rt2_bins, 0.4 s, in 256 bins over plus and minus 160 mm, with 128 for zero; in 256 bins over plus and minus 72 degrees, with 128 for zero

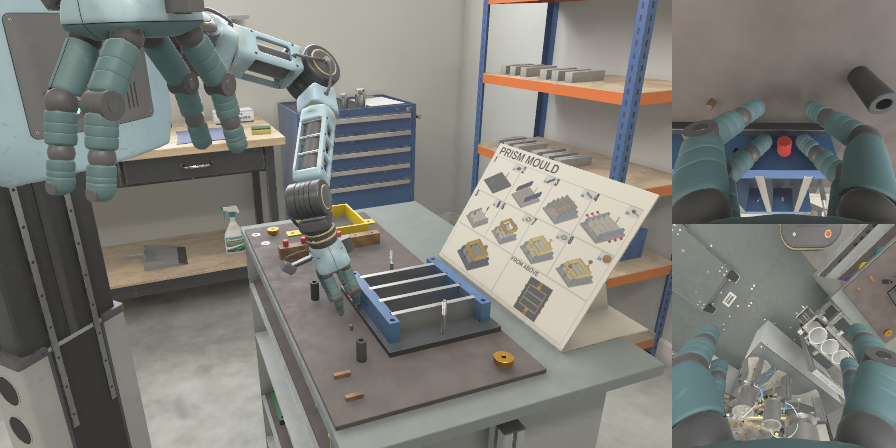R 429 -195 456, 0 0 -100, 0 100 0, 112, tips 19 -66 131, 19 66 131, -19 66 131, -19 -66 131. L 307 324 36, 19 20 -96, -72 69 0, 34, tips 18 25 131, 19 -25 132, -19 -20 130, -19 20 130. Base. Camera 709 -457 539, -44 82 -37, 89 46 -3

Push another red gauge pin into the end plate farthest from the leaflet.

0 128 128 128 128 128 128 0 128 128 128 128 128 128 128 128 128 128 128 128 127 127 134 128 128 128 181 128 128 128 128 128 128 128 127 128 128 128 128 128 128 128
